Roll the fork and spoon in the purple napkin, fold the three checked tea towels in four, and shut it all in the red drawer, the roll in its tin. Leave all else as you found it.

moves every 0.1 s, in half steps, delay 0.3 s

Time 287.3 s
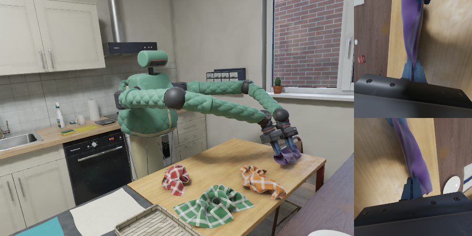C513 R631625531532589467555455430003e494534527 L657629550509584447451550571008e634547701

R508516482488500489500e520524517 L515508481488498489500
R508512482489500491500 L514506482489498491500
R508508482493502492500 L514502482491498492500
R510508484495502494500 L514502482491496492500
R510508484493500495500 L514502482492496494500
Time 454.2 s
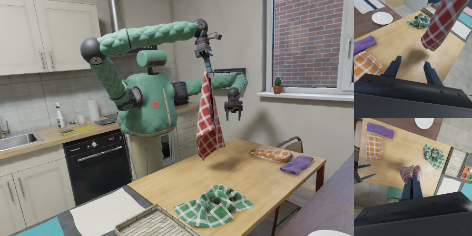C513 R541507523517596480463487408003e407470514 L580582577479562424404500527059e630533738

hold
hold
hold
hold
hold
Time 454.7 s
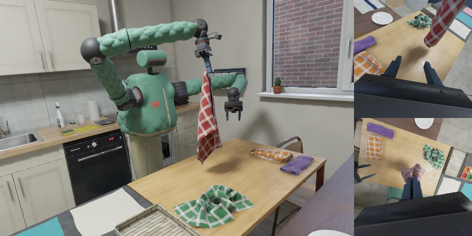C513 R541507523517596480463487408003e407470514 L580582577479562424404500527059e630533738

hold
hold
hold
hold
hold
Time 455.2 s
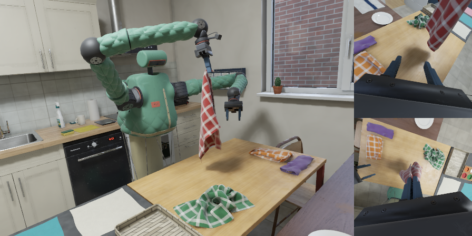C513 R541507523517596480463487408003e407470514 L580582577479562424404500527059e630533738

hold
hold
hold
hold
hold
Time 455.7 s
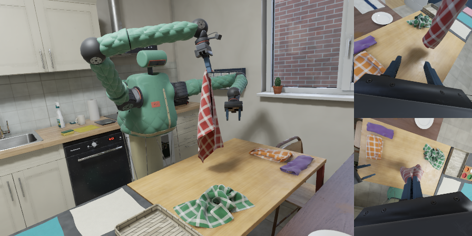C513 R541507523517596480463487408003e407470514 L580582577479562424404500527059e630533738

hold
hold
hold
hold
hold
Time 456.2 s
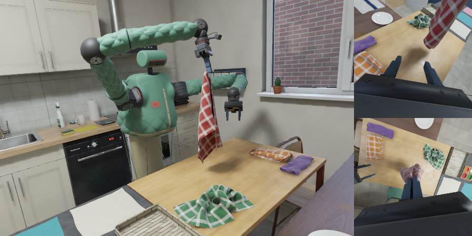C513 R541507523517596480463487408003e407470514 L580582577479562424404500527059e630533738

hold
hold
hold
hold
hold
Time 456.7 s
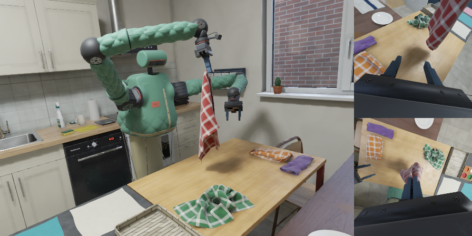C513 R541507523517596480463487408003e407470514 L580582577479562424404500527059e630533738

hold
hold
hold
hold
hold
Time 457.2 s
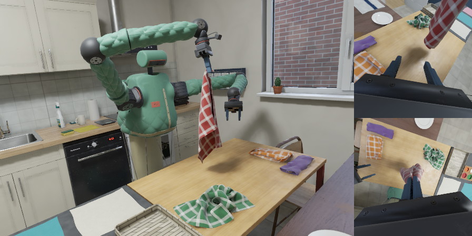C513 R541507523517596480463487408003e407470514 L580582577479562424404500527059e630533738

hold
hold
hold
hold
hold
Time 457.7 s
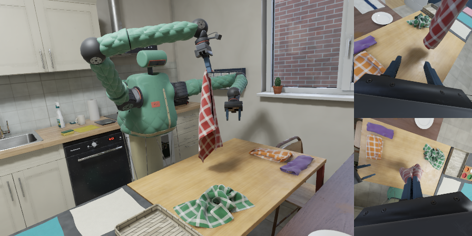C513 R541507523517596480463487408003e407470514 L580582577479562424404500527059e630533738

hold
hold
hold
hold
hold
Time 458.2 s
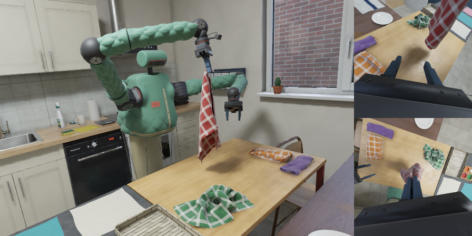C513 R541507523517596480463487408003e407470514 L580582577479562424404500527059e630533738

R497496500498494501500
R497494500497490503500 L496498498500502500500
R497494500497486503500e516502500 L495500497497502500500
R497494500498482504500 L493500495497502500500
R497492500497478505500 L492500497498502501500
R499492498494474505500 L492498494497502503500
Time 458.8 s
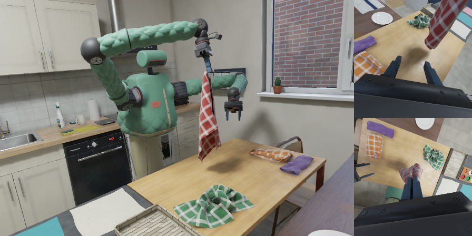C513 R541507523517596479466486407003e407470514 L580582577479562424404500527059e630533738

R499492498494470505500 L492500494496504501500
R499492498497470505500 L492500494
R499490498495470507500 L493500495497502500500
R499490498494470505500 L493500492496504501500
R498490501494470505500e517506498 L493500492496504501500
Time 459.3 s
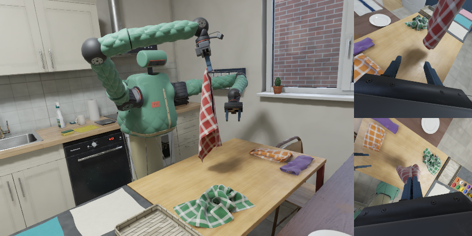C513 R541505523517596479489481403003e408471514 L578583576476559423405500530059e630534737

R497492500495472507500e517504498 L493500495496502501497
R497490500495470507500 L492500497496502501500
R500490500495470507500 L492500494497504503500
R500492500494472505500 L492500494498504501500
R499492498494470505500 L492500494497502500500
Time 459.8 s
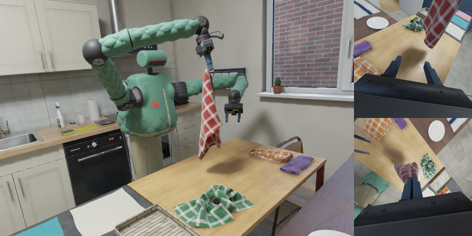C513 R542504522517596479514477404003e409472513 L578583574473557422405500532059e630535736

R499492498497470505500 L492500494496502501500
R497492500497470505500 L491500492496504501500
R498490501494470505500 L492500494496504501500
R499490498494470505500e518504500 L492500494
R499492498495472507500 L492500494496502501500
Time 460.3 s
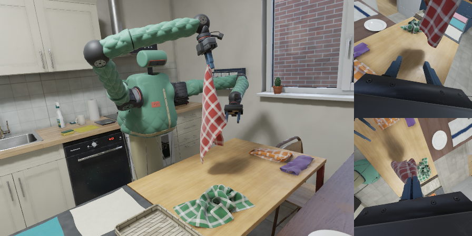C513 R543502522516596479542474413003e411474512 L576584572471554421406500535056e631536735

R497492500495472507500 L492500494496504501497
R498492501495470507500 L492500494
R500492500494470505500 L492500494498502501500
R499490498494470505500 L491500492496502501500
R499490498495470507500 L492500494496504501500
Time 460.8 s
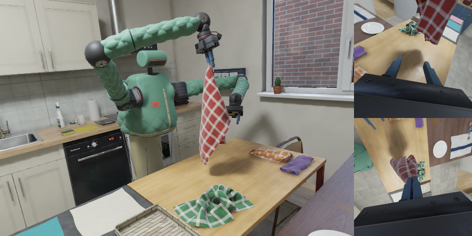C513 R543501522516597480567474431003e412474512 L575585570467550420407499538056e631537733

R497492500495472507500 L490500495496504501500
R499492498494472505500 L492500494
R499490498495470504500e514504498 L492500494497502500500
R499490498497470505500 L490500495496504501500
R497490500495470507500 L490500495
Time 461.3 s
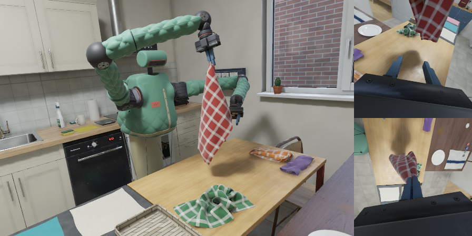C513 R544499521516597480585476453003e414476511 L574586568464547420409499541053e632538732

R498490501494470505500 L492500494497502503500
R499490498494472505500 L492500494496504501500
R499492498495472507500 L492502494496504501497
R497492500495470507500 L491500492
R497492500494470505500 L489500494497502500497
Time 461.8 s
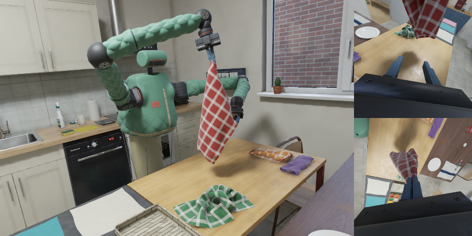C513 R545497521517597480596479480003e415476511 L573587567461544419410499543053e632540730

R499492498494470505500 L489500494496504501500
R500492500495470507500 L490500495
R500490500495470507500 L492500494496502501500
R497490500494472505500e516504500 L492500494496504501500
R497492500495476504500e514504501 L492500497
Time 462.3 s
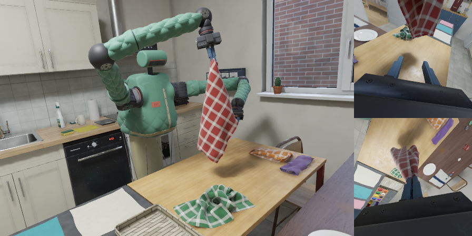C513 R546496520516597480599485508003e416478510 L572588565458541419411500546050e632542728

R497492500495480504500e516506500 L492498497498502501500
R497494500497484503500e517506498
R498494501498488501500 L495498497497500500500
R496496501
L494498500500500500500
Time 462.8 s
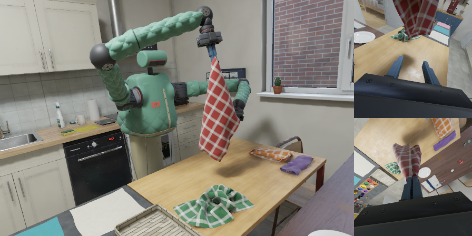C513 R546494520516597479594491532003e418478511 L571588564456538419412500548050e632546727

R496496501500500500500 L496496501
hold
hold
hold
L493496498
